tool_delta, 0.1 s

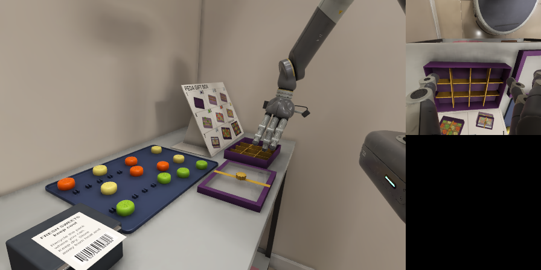R 284 263 833, -13 99 -5, -50 -11 -86, 152, tips 0 -90 176, 30 125 157, 0 87 178, -30 122 160. Base. Camera 1156, 2 29 96, 100 -6 0

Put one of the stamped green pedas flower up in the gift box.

R490518492501501497480t500512500i500499500m500488500r500503497 B500500500
